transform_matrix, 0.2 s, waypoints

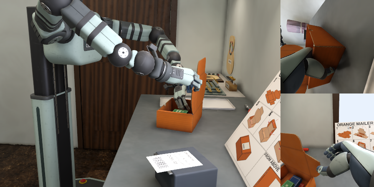R 589 -182 204, 8 82 -57, 99 -2 11, 36, tips 12 15 104, 17 64 105, 3 64 105, -11 64 102. L 534 95 20, 46 -2 -89, 3 100 -1, 3, tips 13 -30 104, 17 -46 104, 6 -46 105, -10 -47 101. Base. Camera 736 -1059 390, -33 91 -25, 94 34 1
right matrix: -0.076 0.994 0.078 0.589 0.577 -0.020 0.817 -0.182 0.813 0.107 -0.572 0.204; gripper: 0.036; thumb: 0.012 0.015 0.104; index: 0.017 0.064 0.105; middle: 0.003 0.064 0.105; ring: -0.011 0.064 0.102
left matrix: -0.889 0.031 0.457 0.534 0.024 0.999 -0.022 0.095 -0.457 -0.009 -0.889 0.020; gripper: 0.003; thumb: 0.013 -0.030 0.104; index: 0.017 -0.046 0.104; middle: 0.006 -0.046 0.105; ring: -0.010 -0.047 0.101
base: 0.000 0.000 0.000

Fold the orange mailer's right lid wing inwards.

right matrix: -0.079 0.994 0.076 0.592 0.578 -0.017 0.816 -0.182 0.812 0.108 -0.573 0.202; middle: 0.003 0.063 0.105
left matrix: -0.897 0.031 0.442 0.533 0.028 1.000 -0.014 0.097 -0.442 -0.001 -0.897 0.003; gripper: 0.000; thumb: 0.017 -0.060 0.088; index: 0.016 -0.030 0.097; middle: 0.004 -0.035 0.100; ring: -0.010 -0.045 0.101
base: 0.000 0.000 -0.001
